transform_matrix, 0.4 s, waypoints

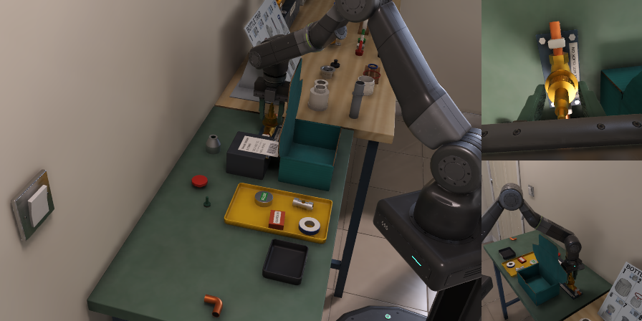R 270 -566 76, 0 0 -100, -78 62 0, 46. Base. Camera 902 676 887, -32 -75 -58, -93 37 4
matrix: -0.622 -0.783 -0.001 0.270 -0.783 0.622 0.000 -0.566 0.001 0.001 -1.000 0.076; gripper: 0.046
base: 0.000 0.000 0.000

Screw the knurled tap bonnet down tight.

matrix: -0.177 -0.984 -0.001 0.270 -0.984 0.177 0.001 -0.566 0.000 0.001 -1.000 0.076; gripper: 0.006
